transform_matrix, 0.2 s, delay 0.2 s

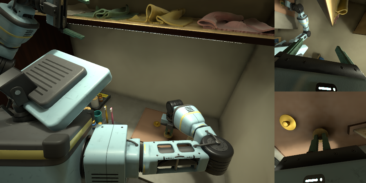R 372 -530 39, 0 0 -100, -36 -93 0, 14. L 355 -130 647, -22 -92 -32, -4 -31 95, 110. Base. Camera -203 -317 734, 82 -2 -57, 0 -100 3
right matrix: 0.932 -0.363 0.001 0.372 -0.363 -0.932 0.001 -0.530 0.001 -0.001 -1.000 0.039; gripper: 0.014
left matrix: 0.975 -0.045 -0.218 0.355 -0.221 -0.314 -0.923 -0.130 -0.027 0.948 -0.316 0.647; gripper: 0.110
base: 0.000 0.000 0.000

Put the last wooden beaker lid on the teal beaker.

right matrix: 0.932 -0.363 0.002 0.375 -0.363 -0.932 0.000 -0.518 0.002 -0.001 -1.000 0.106; gripper: 0.009
left matrix: 0.975 -0.045 -0.218 0.355 -0.221 -0.314 -0.923 -0.129 -0.027 0.948 -0.316 0.647
